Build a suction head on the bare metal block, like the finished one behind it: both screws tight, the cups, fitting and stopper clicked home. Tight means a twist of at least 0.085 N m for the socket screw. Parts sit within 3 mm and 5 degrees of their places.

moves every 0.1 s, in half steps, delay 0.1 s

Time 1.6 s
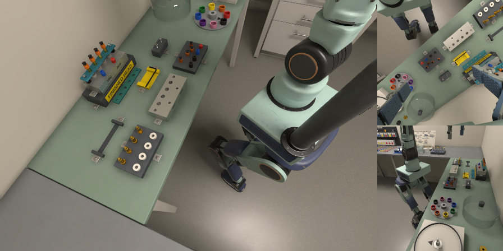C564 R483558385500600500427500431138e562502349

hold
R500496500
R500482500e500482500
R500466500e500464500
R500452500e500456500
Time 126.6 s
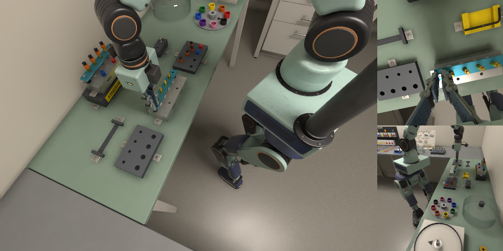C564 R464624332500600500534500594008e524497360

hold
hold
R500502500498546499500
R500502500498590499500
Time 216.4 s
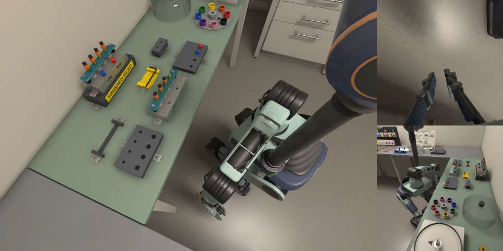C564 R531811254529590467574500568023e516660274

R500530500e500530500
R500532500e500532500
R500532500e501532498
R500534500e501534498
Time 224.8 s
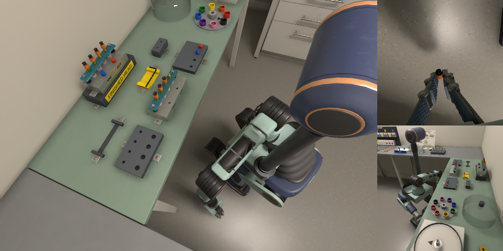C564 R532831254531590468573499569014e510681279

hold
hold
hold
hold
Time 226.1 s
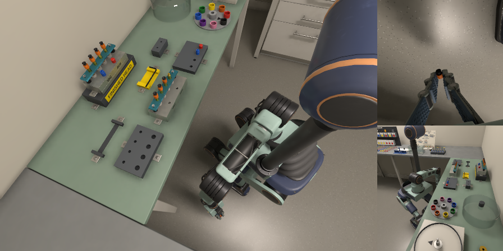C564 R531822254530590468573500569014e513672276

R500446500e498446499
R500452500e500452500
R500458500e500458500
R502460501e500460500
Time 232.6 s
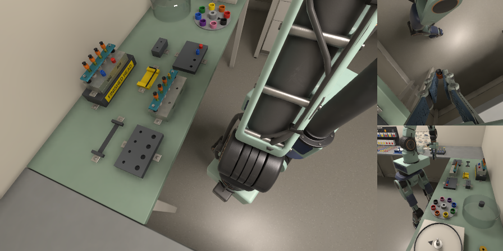C564 R516631273505600505572500431014e539491316

R455428568516564475500
R454438578514566473500
R452448584510568472500
R452460586507568471500
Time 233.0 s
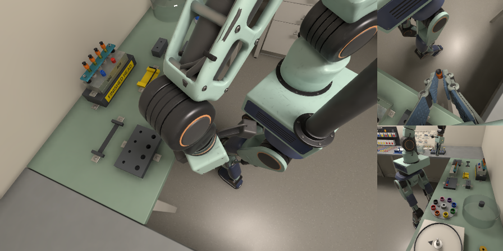C564 R507615287526596508533499406014e538489325

R453470590503568470500
R452476594500568471500
R454480593496568472500
R455482595491568472500
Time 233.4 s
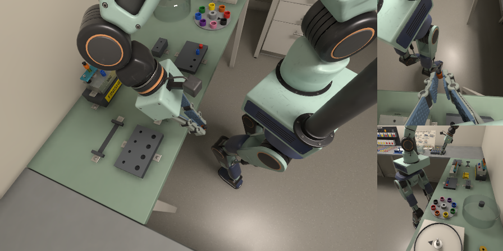C564 R498607306547588491482499402014e531492334

R456488593489566474500
R460492593486566475500
R465500590481566478500
R467506590478568481500
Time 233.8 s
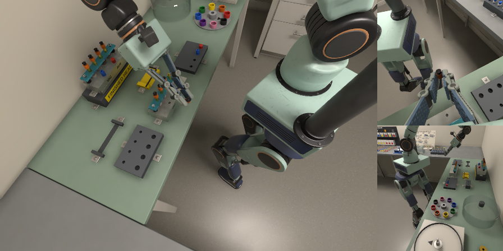C564 R488604326551575458436500423014e522497347

R469514591477568485500
R471518592477568487500
R471520593476568491500
R471522592474566495500
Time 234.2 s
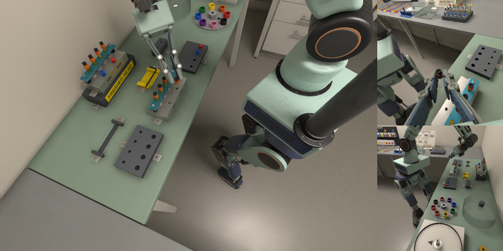C564 R482607346529560425407500464014e517505366

R474526580478558498500
R479532565481548501500
R489538538489530501500
R496542513
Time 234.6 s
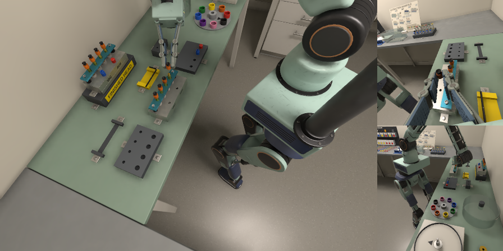C564 R476612363494545411400500507014e518513383

R498528499
hold
hold
R502500501500500500500
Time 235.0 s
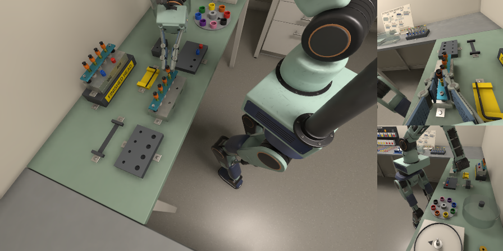C564 R475618365489543411401500512014e516517387

R500500500
R500500500
hold
hold
R501508498
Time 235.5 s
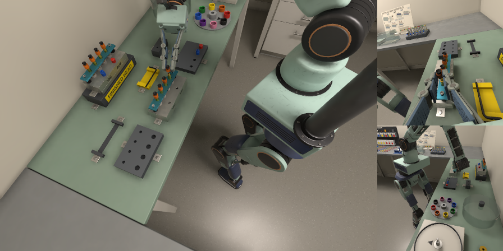C564 R475618365489543411401500512014e516517387

R499514498502500501500
R499516498
R498516499
R500520500
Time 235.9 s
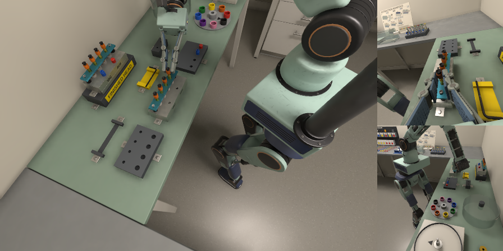C564 R475620365489544411401500512014e516518387

R500522500
R500522500
hold
hold
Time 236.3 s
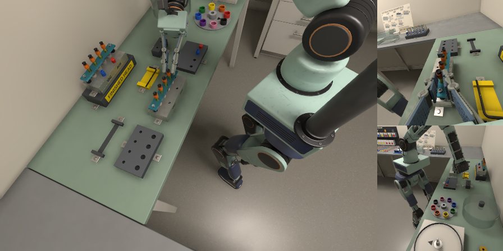C564 R475622365489542410401499512014e515521389

hold
R500504500
R500498500
R500496500
hold
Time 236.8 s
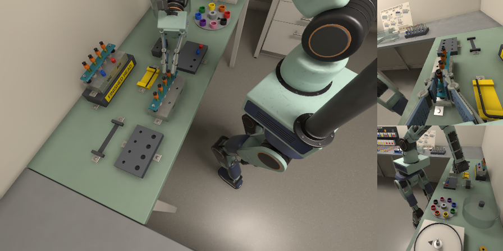C564 R475622365489544411401500512014e515520388

hold
R500500500
R500502500500500500510
R500502500500500500508
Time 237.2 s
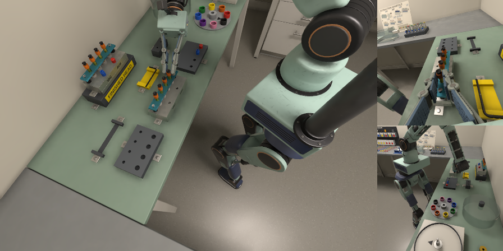C564 R475622365489544411401500512014e515519388

hold
hold
R501498502
R501492511
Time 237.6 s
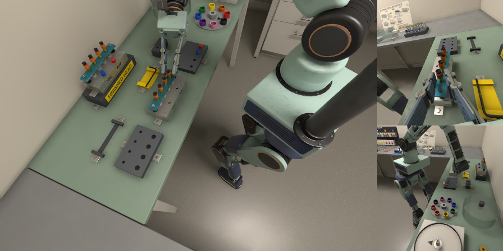C564 R475623365489544411401500512022e515519388

R502484521
R503482526
R503482524
R502488515
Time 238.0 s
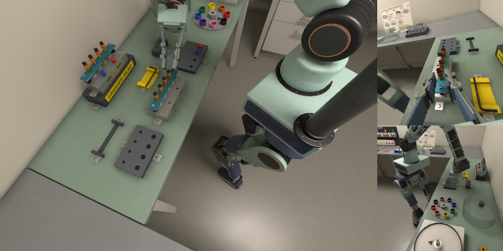C564 R476619369489544411401500512022e516519388

hold
R500500500
hold
R502500501500498500503
R508504509509490498500
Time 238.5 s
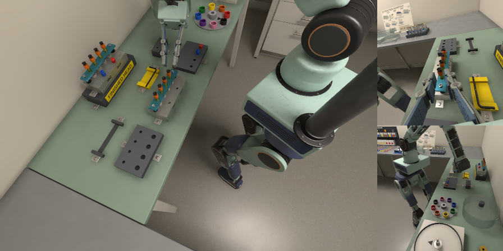C564 R476618370489544411401500512022e517518389

R516506517519478499500
R522506525529466500500
R526508531535460502500
R529510536538458505500
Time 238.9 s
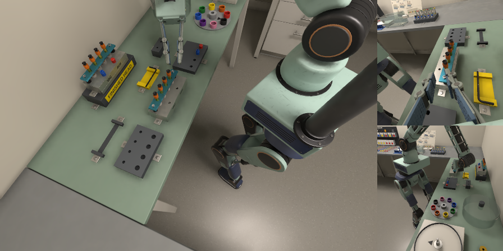C564 R480619375505558419400500493025e516516385

R529510536538458507500
R528508533535456508500
R528508533534456512500
R527508535535456516500
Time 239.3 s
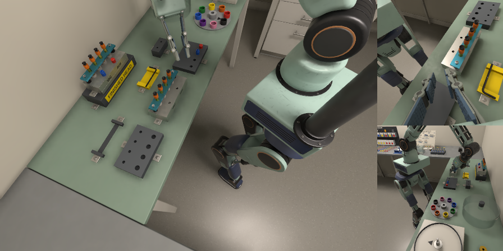C564 R486621382524578442408500462025e516510376

R527508535532458518500
R527508535531458522500
R527508535529456523500
R527506535526458524500
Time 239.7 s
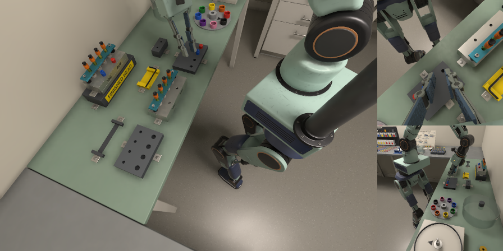C564 R492623390525592471425499434025e522501368

R525508535526458526500
R525508535523458530500
R524506532519460528500
R519510527514468523500
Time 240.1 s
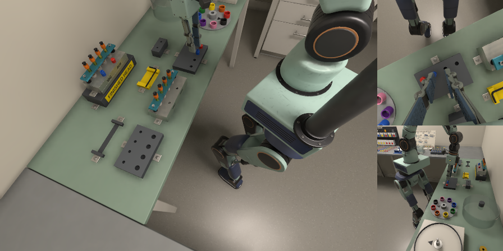C564 R498625397510599493449499414025e534492362

R511514518510478517500
R505510510505488510500
R501502502
hold
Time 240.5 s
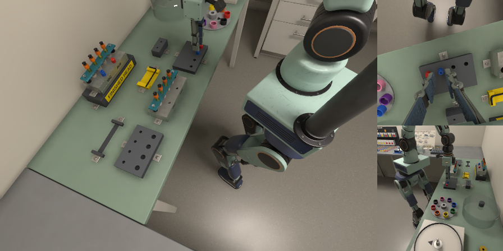C564 R500627400500600500463500407025e541489362

hold
hold
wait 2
R501516498
R499532496
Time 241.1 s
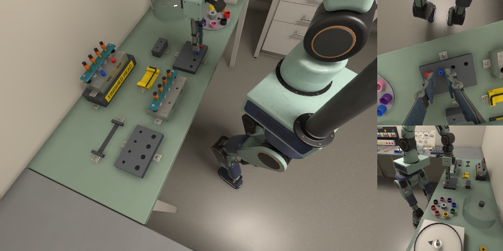C564 R500627400500600500462500407025e541489362

R499534498
R500526500
R500514500
R500506500
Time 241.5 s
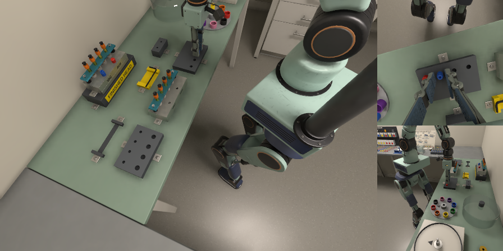C564 R500634400500600500462500407025e537492364

hold
R500500500500500500475
hold
hold
hold
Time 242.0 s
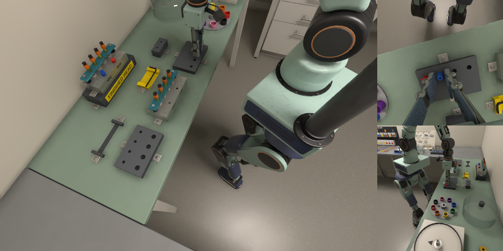C564 R500634400500600500462500407018e536492365

hold
hold
hold
hold
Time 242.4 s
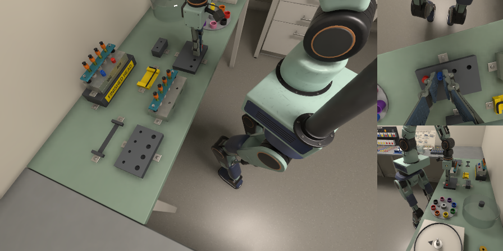C564 R500634400500600500462500407013e536492365

R500474500
R499450498
R494438484
R487446465
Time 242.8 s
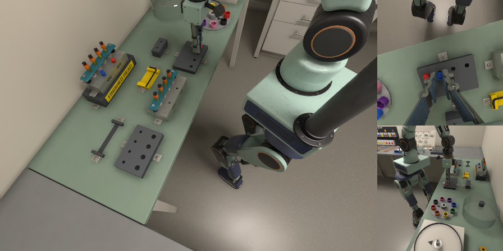C564 R500629400500600500462500407013e540490362

R475466436
R466488415
R459498405
R458500400
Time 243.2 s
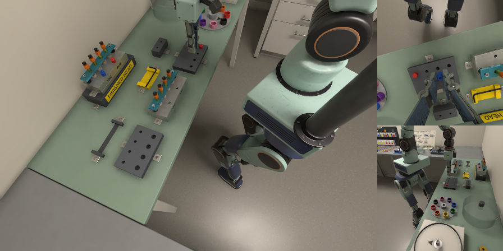C564 R495621387500600501462501407013e545486354

R460500401
R460500401
R460500403
R460502403e480506467
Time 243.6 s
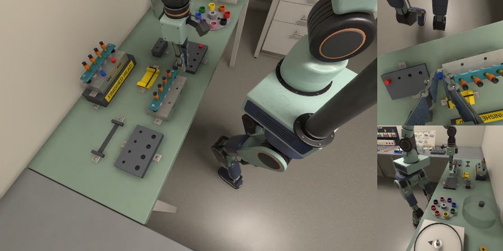C564 R486621366500600501462501407013e543486348

R460502403
R461504405
R471514429498500501500
R482522455
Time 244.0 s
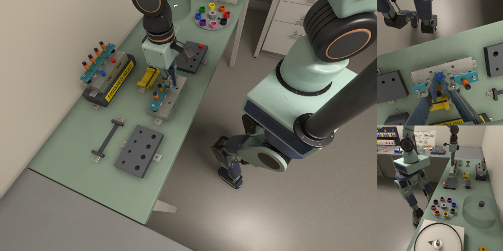C564 R477621345500600501462501407013e538488341

R490516478
R498506493
hold
hold
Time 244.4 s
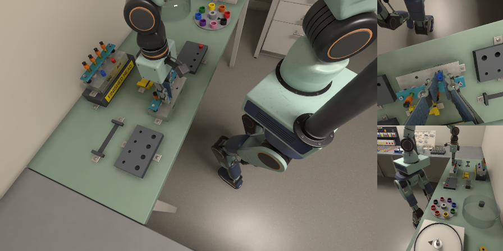C564 R475625339500600500462500407013e534490339

hold
hold
hold
R500508500
R502516501500498500500
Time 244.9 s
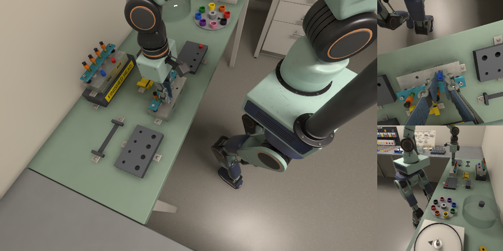C564 R475625339500600500462500407013e535490339

R502520501500484500500
R500518500500472500500
R500510500500480500500
hold
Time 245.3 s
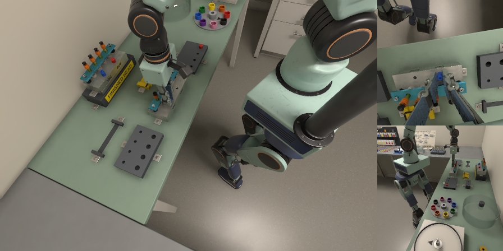C564 R475629339500600500474500403013e532491340

hold
R500510500500500500500
R500520500
R500524500
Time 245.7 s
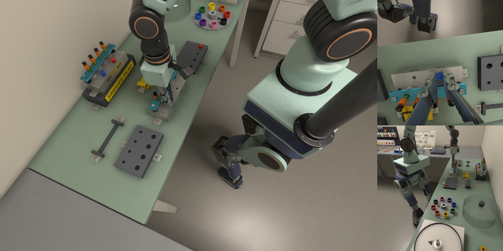C564 R475629339500600500475500403013e531491340

R500532500
R500534500
hold
hold
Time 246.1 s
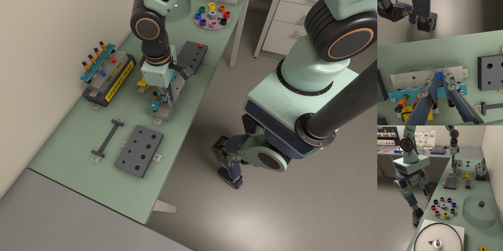C564 R475630339499600500475500403013e530492340

hold
R500514500
R500500500
R500496500
hold
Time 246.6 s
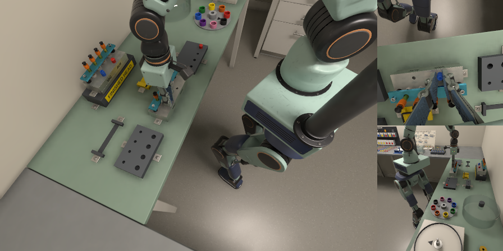C564 R475630339500600500475500403013e531492340

hold
R500496500500500500511
hold
hold
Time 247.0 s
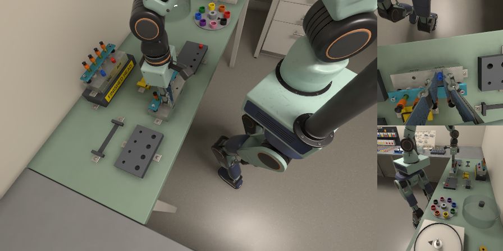C564 R475630339499600500475500403016e531491340

hold
R500490500
R502468501
R501444502
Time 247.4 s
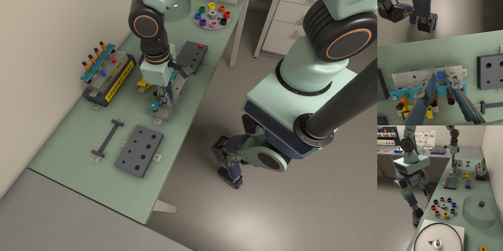C564 R475628339500600500475500403024e532491340

R503428505
R508432521
R518452545501502498500
R528476569501504498500
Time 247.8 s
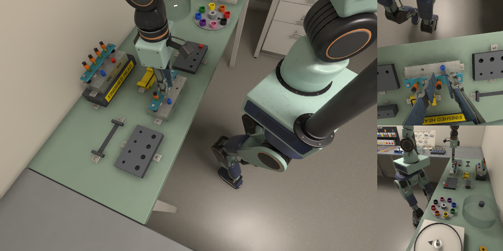C564 R476613342499600500475500403024e542486341

R535492585501506498500
R538498592500506500500
R538500597500506500500
R538502597
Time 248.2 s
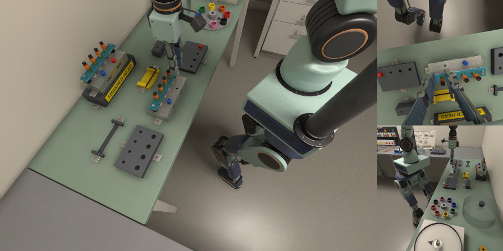C564 R484611360500600500471499404024e549484345

R538502597502504499500
R539500595502506499500
R539500595500506500500
R539500595500506500500
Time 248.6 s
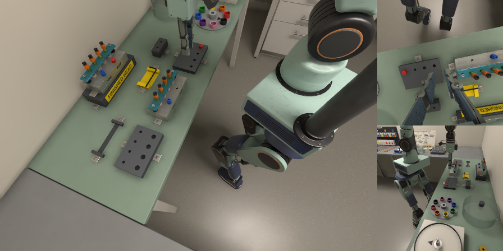C564 R493611381500600499468499405024e551484349

R539500595502506499500
R536504590502506499500
R534512585
R525532564502504499500
